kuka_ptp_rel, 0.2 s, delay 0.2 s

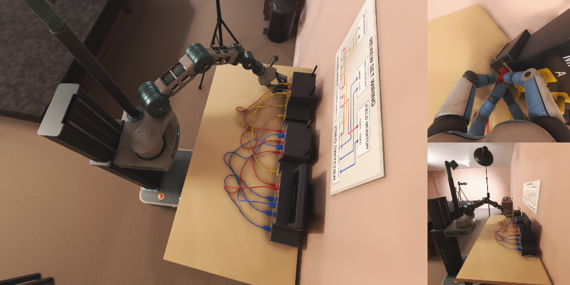R joints -75 35 67 61 33 13 116, 695 429 35, 73 -8 -68, -10 -100 2, 22, tips 0 -21 158, 27 0 158, 0 20 156, 6 0 144. Torso joints 574. Base. Camera 506 -336 1064, -13 36 -92, 99 11 -10

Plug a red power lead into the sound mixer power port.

PTP_REL {A1 -2.57, A2 1.09, A3 -2.94, A4 3.36, A5 0.47, A6 0.97, A7 0.97}
GRIP(20.8)
SET_thumb({thumb_x 0.0, thumb_y 0.2, thumb_z -1.0})
